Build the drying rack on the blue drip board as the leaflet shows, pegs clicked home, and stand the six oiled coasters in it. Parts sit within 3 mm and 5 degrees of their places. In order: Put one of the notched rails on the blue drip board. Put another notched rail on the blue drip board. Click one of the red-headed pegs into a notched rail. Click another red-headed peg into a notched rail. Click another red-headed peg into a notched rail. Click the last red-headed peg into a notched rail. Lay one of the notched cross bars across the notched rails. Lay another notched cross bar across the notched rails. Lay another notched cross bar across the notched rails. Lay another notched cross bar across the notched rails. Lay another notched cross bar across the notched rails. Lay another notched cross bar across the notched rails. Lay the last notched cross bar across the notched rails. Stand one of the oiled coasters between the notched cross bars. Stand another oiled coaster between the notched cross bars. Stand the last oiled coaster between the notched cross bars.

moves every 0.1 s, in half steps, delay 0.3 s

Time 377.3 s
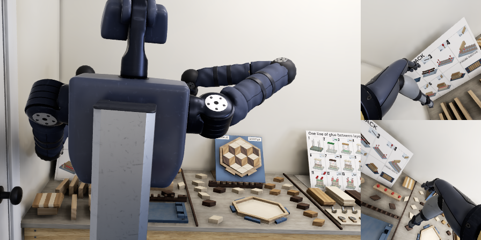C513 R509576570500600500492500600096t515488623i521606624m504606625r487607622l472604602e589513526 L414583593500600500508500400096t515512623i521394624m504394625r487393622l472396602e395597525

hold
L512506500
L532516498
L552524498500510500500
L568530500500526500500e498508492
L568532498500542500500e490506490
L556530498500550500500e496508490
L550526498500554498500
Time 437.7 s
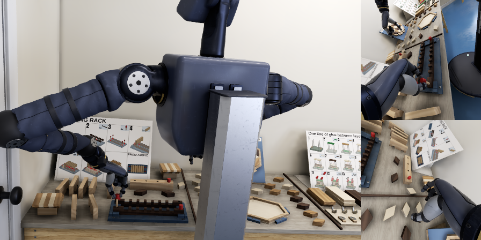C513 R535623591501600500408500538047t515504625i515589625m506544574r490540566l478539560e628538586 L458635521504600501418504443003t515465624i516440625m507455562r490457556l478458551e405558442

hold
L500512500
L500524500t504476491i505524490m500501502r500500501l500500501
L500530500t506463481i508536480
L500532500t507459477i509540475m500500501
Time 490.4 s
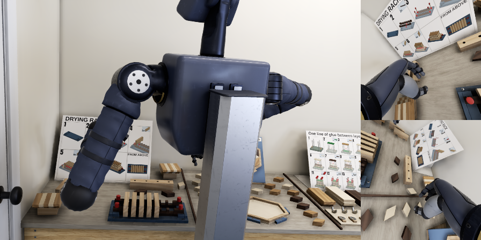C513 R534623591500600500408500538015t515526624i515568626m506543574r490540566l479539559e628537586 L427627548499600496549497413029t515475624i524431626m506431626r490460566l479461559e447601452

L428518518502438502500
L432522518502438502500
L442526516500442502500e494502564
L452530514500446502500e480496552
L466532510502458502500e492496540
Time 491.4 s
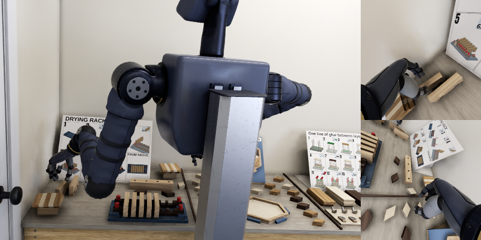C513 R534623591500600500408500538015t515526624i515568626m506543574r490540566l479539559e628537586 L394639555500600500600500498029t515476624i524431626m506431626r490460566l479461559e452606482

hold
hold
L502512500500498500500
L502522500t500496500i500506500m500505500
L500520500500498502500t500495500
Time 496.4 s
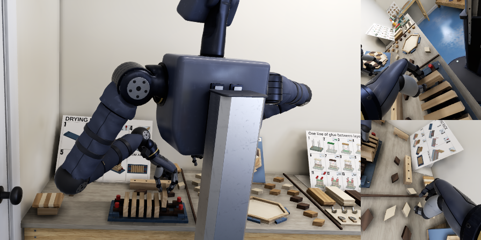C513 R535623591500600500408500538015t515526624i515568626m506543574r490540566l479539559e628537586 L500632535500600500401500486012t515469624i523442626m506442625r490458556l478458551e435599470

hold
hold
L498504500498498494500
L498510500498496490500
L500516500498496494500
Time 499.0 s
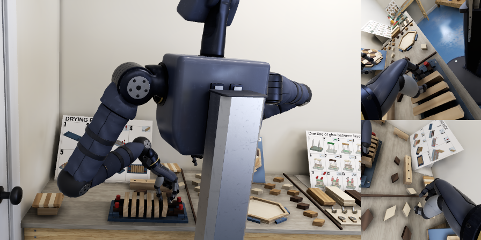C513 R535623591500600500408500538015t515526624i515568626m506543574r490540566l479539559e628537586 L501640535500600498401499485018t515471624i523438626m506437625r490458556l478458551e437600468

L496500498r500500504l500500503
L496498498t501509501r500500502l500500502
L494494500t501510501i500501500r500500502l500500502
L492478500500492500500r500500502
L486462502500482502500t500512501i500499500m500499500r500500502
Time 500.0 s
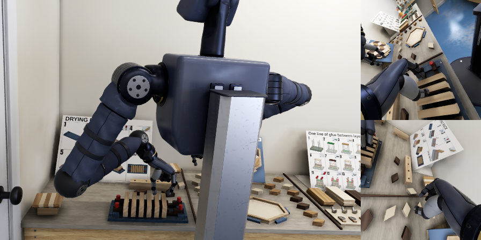C513 R534623591500600500408500538015t515526624i515568626m506543574r490540566l479539559e628537586 L497633536499600498406499465038t515484625i523432626m506432625r490460566l478461559e436599465

L428488524502436502500e516496458
L424492524500436502500e522500466
L422492524500436502500e528506476
L422494524500436502500e536512484
L422496526500436502500e542516496
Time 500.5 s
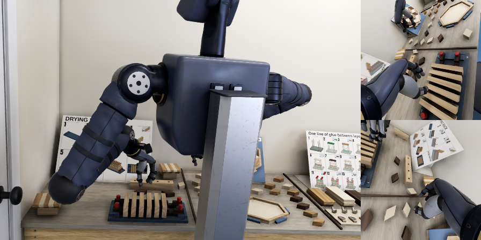C513 R534623591500600500408500538015t515526624i515568626m506543574r490540566l479539559e628537586 L478628542501600498444499417030t516476625i523431626m506431625r490460566l478461560e437597452

L422498526500436502500e544520506
L422502526500436502500e546522516
L420504526500436502500e546524528
L420504526500436502500e546526540
L422504526500436502500
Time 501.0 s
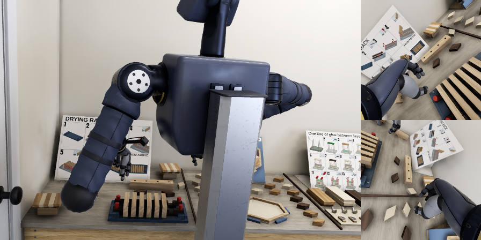C513 R535623591500600500408500538015t515526624i515568626m506543574r490540566l479539559e628537586 L456626549501600499503499400030t516476625i523431626m506431625r490460566l478461560e447600449

L422506526498436502500
L424508526498436502500
L426510528500436502500e500508562
L426512528500436502500e472500558
L424512526500438502500e474498564
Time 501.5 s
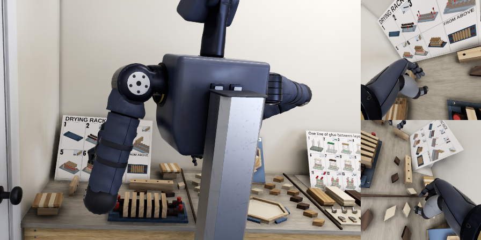C513 R535623590500600500408500538015t515526624i515568626m506543574r490540566l479539559e628537586 L434627555501600499561499421030t516476625i523431626m506431625r490460566l478461560e458607460

L428516524500438502500e476496566
L434520522500436502500e474492566
L442524520500436502500e470486562
L452530518500442502500e480486560
L468532510500456502500e488490544
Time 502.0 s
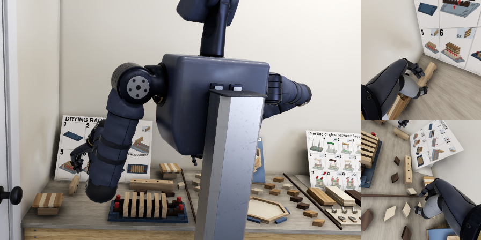C513 R534623591500600500408500538015t515526624i515568626m506543574r490540566l479539559e628537586 L413631562501600500595499470030t516476625i523431626m506431625r490460566l478461560e454607477

L486530504500472500500e488492522
L494518500500486500500e490496510
L498506500
L500500500500498500500
L500500500
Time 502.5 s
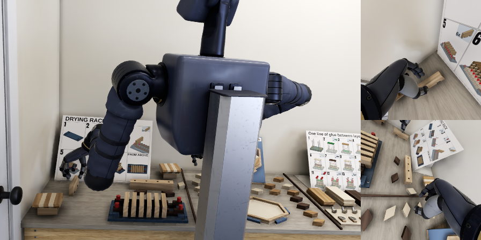C513 R534623591500600500408500538015t515526624i515568626m506543574r490540566l479539559e628537586 L403639565500600500599500512030t516476625i523431626m506431625r490460566l478461560e449604490

hold
hold
L498512500500502500500
L498524502t499495500i500506500m500504500
L500522500m500505500
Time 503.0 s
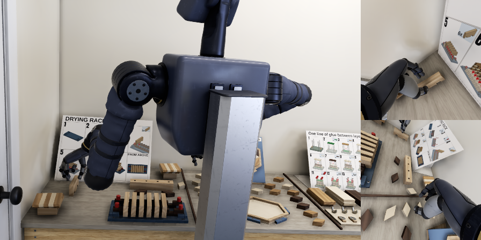C513 R535623591500600500408500538015t515526624i515568626m506543574r490540566l479539559e628537586 L403640565500600500599500514030t516476625i523431626m506431625r490460566l478461560e449604491

L500512500t500495500i500507500m500505500
L500506500t500495500i500507500m500505500
Lt500495500i500507500m500505500
Lt500495500i500507500m500505500
Lt500500499i500502499m500505500
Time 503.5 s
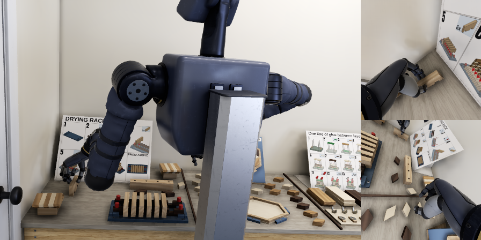C513 R534623591500600500408500538015t515526624i515568626m506543574r490540566l479539559e628537586 L403644565500600500599500513019t515471625i523438626m506436625r490460566l478461560e449604490

Lt500496499i500505499m500501500
L500498500500502500500t501489497i499507497m500503498r500500499l501500499
L498482508500508500500t502482495i499509497m499505497r500500497l501500497
L500464514500518500500t503478493i498511496m499508496
L514452518500536500500t503479493r500500497
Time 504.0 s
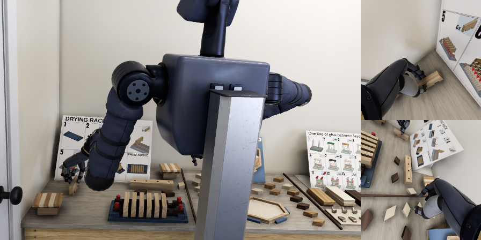C513 R534623591500600500408500538015t515526624i515568626m506543574r490540566l479539559e628537586 L403644565500600500599500513014t515471625i524442626m507441626r490460566l478461560e449604490

L532450518502552500500r500500497l501500498
L546452512502558500500t503481494i497511496r500500497l501500498e474496462
L556454504500560500500r500500497l500500498e472494458
L562458498500562498500r500500497l500500498e474492456
L566462494500562498500
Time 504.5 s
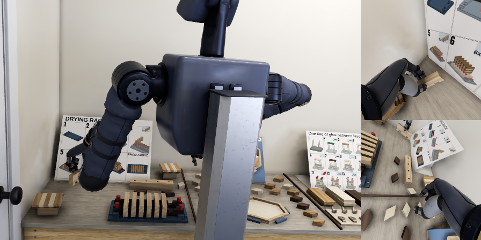C513 R534623591500600500408500538015t515526624i515568626m506543574r490540566l479539559e628537586 L408633570500600501598500481012t514468624i525443626m506441625r490460562l479461556e446604487

L570464490500560500500r500499497l500499498
L572466486500560500500
L576468484500562498500
L576470484500562498500r499499499l500499498
L578474480500560498500
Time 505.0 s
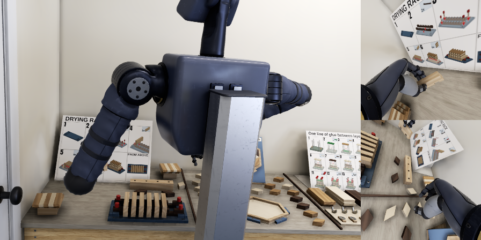C513 R534623591500600500408500538015t515526624i515568626m506543574r490540566l479539559e628537586 L426622568499600500571501430012t514468625i524442626m506441625r491460558l479460553e439602476

L580476478500560498500
L580478478500562498500t504481494r500498499
L580480478500562498500
L582482476500560498500
L582486474500560498500
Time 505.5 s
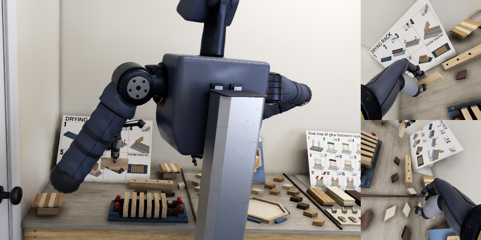C513 R534623591500600500408500538015t515526624i515568626m506543574r490540566l479539559e628537586 L448615563500600500519500402012t514468625i524442626m506441625r490459557l478459551e432598468

L580490472500562498500
L580494472500562498500
L582498470500560498500
L582504468500560500500
L582510466500562500500
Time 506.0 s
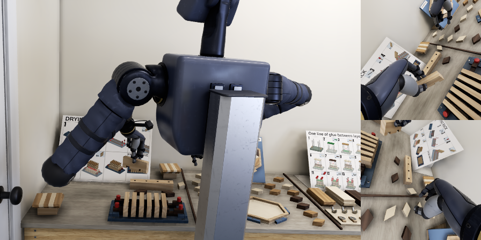C513 R534623591500600500408500538015t515526624i515568626m506543574r490540566l479539559e628537586 L471611556500600500461500408012t515469625i524442626m506441625r490457556l478459551e426594469

L580518466498562498500
L576530462498560498500
L574542458500558498500
L564562456500556498500
L552574458500548500500
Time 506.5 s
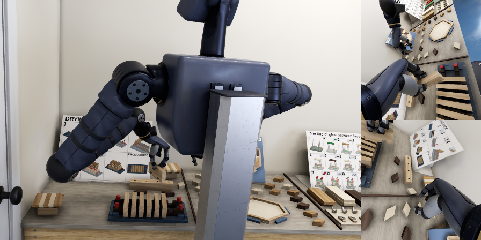C513 R535623591500600500408500538015t515526624i515568626m506543574r490540566l479539559e628537586 L493614546499600500416499445012t515469625i524442626m506441625r490457556l478459551e425594477

L532566470500532500500
L514550484500516498500
L504528492500506498500
L500512496500502500500
hold
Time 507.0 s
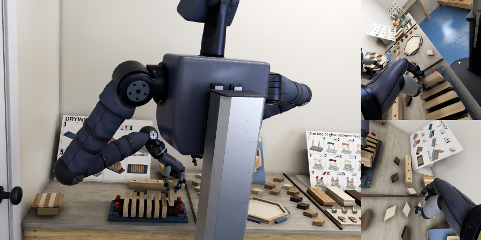C513 R535623591500600500408500538015t515526624i515568626m506543574r490540566l479539559e628537586 L507631536500600500401500485012t515469625i524442626m506441625r490457556l478459551e430597479

hold
hold
L498504500500494494500
L496510498500488490500
L496518498500492492500
L500522498
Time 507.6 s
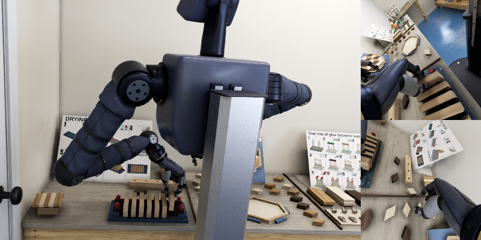C513 R535623591500600500408500538015t515526624i515568626m506543574r490540566l479539559e628537586 L507634535500600500401500487012t515469625i524442626m506441625r490457556l478459551e430597478

L500516500
L502508500
L500506500
L500504502
L502506500498500506500e512508502
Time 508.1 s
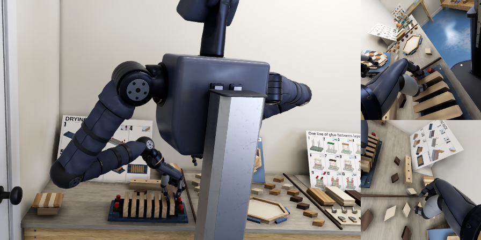C513 R534623590500600500408500538015t515526624i515568626m506543574r490540566l479539559e628537586 L507638535505600500402505482012t515469625i524442626m506441625r490457556l478459551e430597474

L504510500498498510500
L504512500
L502510500500500504500
hold
hold
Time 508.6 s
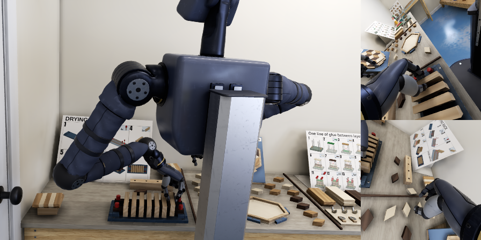C513 R535623590500600500408500538015t515526624i515568626m506543574r490540566l479539559e628537586 L508640535501600500402501481012t515468624i524442626m506441625r490457556l478459551e432598474

hold
Lt503486496i498509497m500507497
Lt501495499i499503499m500502499
L500500500t500501500i500499500m500499500
Lt500502500i500498500m500498500
Lt500504500i500497500m500497500
Lt500505500i500496500m500496500
Lt500508500i500491499m500494500r500500503l500500503
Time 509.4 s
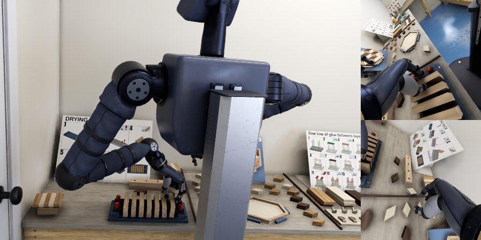C513 R535623591500600500408500538015t515526624i515568626m506543574r490540566l479539559e628537586 L508641535499600499402499481013t515469625i524441626m506440626r490457556l478459551e432598475

Lt500509500i500493499r500501504l500501503
Lt500510500r500502507l501502506
Li500499500l500501504
Lt501510501r500500503l500500503
L494498498t501510501r500500502l500500502
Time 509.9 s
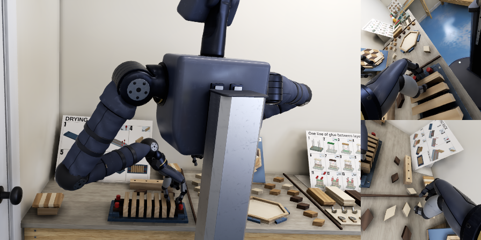C513 R535623591500600500408500538015t515526624i515568626m506543574r490540566l479539559e628537586 L508641535500600499402500481022t515471624i524433626m506434626r490458558l478459553e433598475

L494494498t501511502r500500502
L494480498r500501503
L494466500t500511502r500500502l500500501
L496460500r500501501
L500464500t499497500
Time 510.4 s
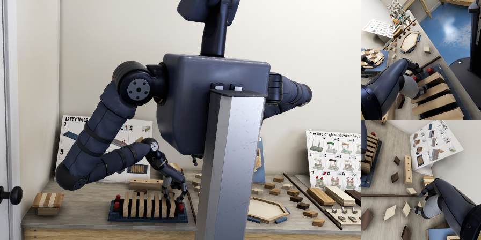C513 R535623591500600500408500538015t515526624i515568626m506543574r490540566l479539559e628537586 L508640535500600500402500481025t515473623i524432626m506433626r490459564l478460558e433598475

L500476500t500492500l501500501
L502490500
Lt500495500
hold
hold
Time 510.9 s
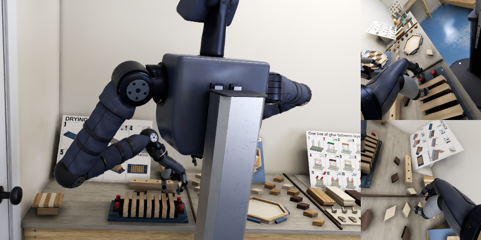C513 R534623591500600500408500538015t515526624i515568626m506543574r490540566l479539559e628537586 L508631535500600500402500481032t515479625i524432626m506433626r490460566l478460559e431597477

B500500499
L500498500 B500500490
B500500474
R502500500 B500500456
R504500500 B500500445
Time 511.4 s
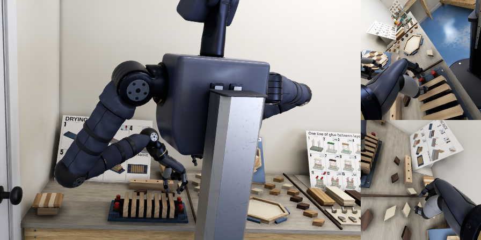C513 R535623591500600500408500538015t515526624i515568626m506543574r490540566l479539559e628537586 L508631535500600499402500481027t515474625i524432626m506433626r490460566l479460560e431598477

R506500500500502502500 L504500500500502500500 B500500440
B500500443
R498500498500500500500 B500500453
B500500468
L496500500 B500500486
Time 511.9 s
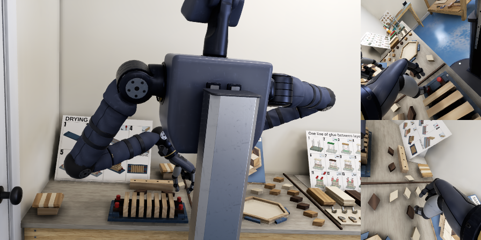C513 R556623588500600500417500556015t515526624i515568626m506543574r490540566l479539559e644537568 L518631539500600500400500501027t515474625i524432626m506433626r490460566l479460560e432597494

R496500502 L496500500500498500500
hold
hold
hold
hold
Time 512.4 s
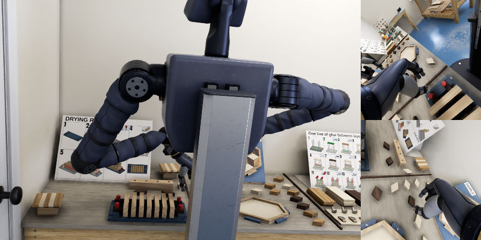C513 R563623586500600500421500562015t515526624i515568626m506543574r490540566l479539559e652537556 L523631540500600500400500508027t515474625i524432626m506433626r490460566l479460560e433597505

L494500524500492500500t500506500i500494500m500493500
L488500554502482502500t500514500i500485500m500485500
L482498582502470504500t500522500i499478500m500477500
L478496600504458506500t500526500i499474500m500474500
L478494608504450506500t500526498i500475499m500475500
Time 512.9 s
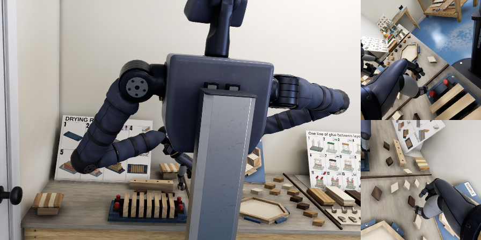C513 R563623586500600500421500562015t515526624i515568626m506543574r490540566l479539559e652537557 L522631544499600500400499503033t515477625i524430626m506429626r490460566l479460560e433597505

L478492610506444506500m500483499
L478492606506442506500
L480492602506440508500
L482492598506440508500e552514526
L482492594506442508500
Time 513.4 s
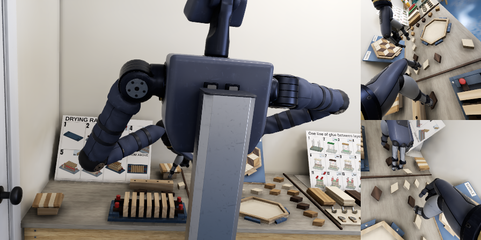C513 R563623586500600500421500562015t515526624i515568626m506543574r490540566l479539559e652537557 L515629572494600502409495459096t515511624i524395624m507395626r490460566l479460560e437598512

L482494590506442508500
L482496586508440508500
L482498582508440508500e540492546
L484500578506442508500e538484552
L482504576506442508500e550486546
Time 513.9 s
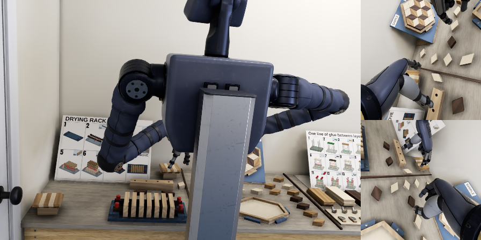C513 R563623586500600500421500562015t515526624i515568626m506543574r490540566l479539559e652537557 L510628598486599500445492417096t515512623i524394624m507393625r490460566l479460560e451601520

L484510570506442508500e560488540
L484518562506442508500e560488536
L484526552506446508500e556486532
L486532530504460506500e538490520
L490530512504476504500e512492512
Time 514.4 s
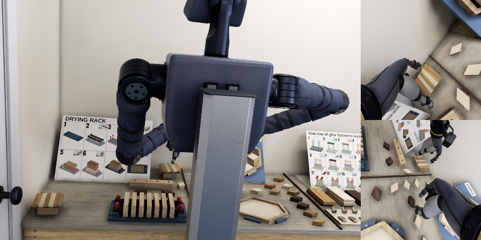C513 R563623586500600500421500562015t515526624i515568626m506543574r490540566l479539559e652537557 L504629619481598495499495400096t515512623i524394624m507393625r490460566l479460560e464598533

L494522502502488502500e496494508
L496510500e492494506
Le494496504
hold
hold
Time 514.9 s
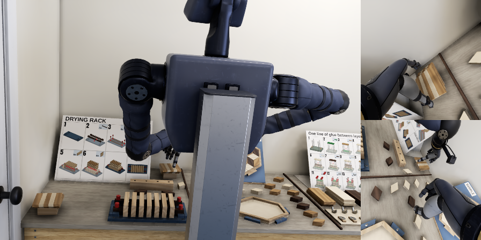C513 R563623586500600500421500562015t515526624i515568626m506543574r490540566l479539559e652537557 L501636625479597492527498404096t515512623i524394624m507393625r490460566l479460560e472595539

hold
hold
hold
hold
hold
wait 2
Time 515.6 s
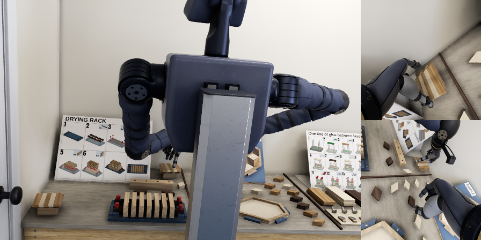C513 R563623586500600500421500562015t515526624i515568626m506543574r490540566l479539559e652537557 L501636625479597492527498404096t515512623i524394624m507393625r490460566l479460560e471594539

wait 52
L498514500
L496526500
L496526498502498500500
L496518500
L496508508
L494500516
L494498518
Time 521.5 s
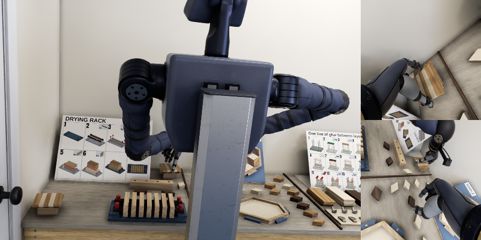C513 R563623586500600500421500562015t515526624i515568626m506543574r490540566l479539559e652537557 L501640625479597492527498404096t515512623i524394624m507393625r490460566l479460560e471595538

L496500514
L498500508
L502498502
L510500496e498498504
L518500492e498496508
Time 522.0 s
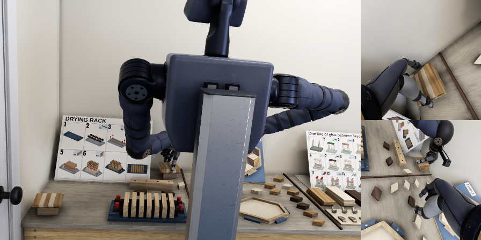C513 R563623586500600500421500562015t515526624i515568626m506543574r490540566l479539559e652537557 L499642628479597493527499404096t515512623i524394624m507393625r490460566l479460560e472593540

L526500498e504490514
L532500504t500491501i500507501m500505500e510484522
L522500504i500509501m500506500e504484520
L510500502t500492501m500506500e498490512
Lt500494500i500506500m500506500
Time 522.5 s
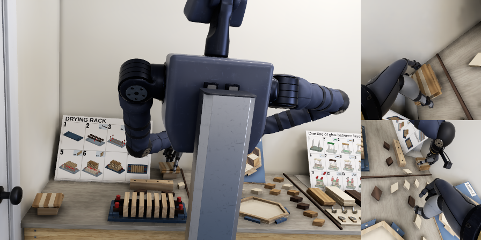C513 R563623586500600500421500562015t515526624i515568626m506543574r490540566l479539559e652537557 L503641628479597493527499404096t515512623i524394624m507393625r490460566l479460560e472592542

Lt500499500i500501500m500506500
Lm500506500
Lt500496501i499503501m500501501
Lt500487502i499507501m500503501r500499499l500500499
Lt500479501i499510501m500506500r500500497l500500497
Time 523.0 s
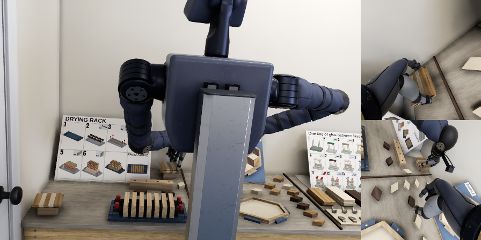C513 R563623586500600500421500562015t515526624i515568626m506543574r490540566l479539559e652537557 L506641629479597493527499404086t515504624i524403625m506402625r490460566l479460560e473590545

Lt501476501i500512501m500510500
L498494498r500500497
L496474492500494494500i499513501r500500497l501500498e482498502
L496454480504486486500r500500497l501499498e470504492
L490442448510476472500r500500497l501499498
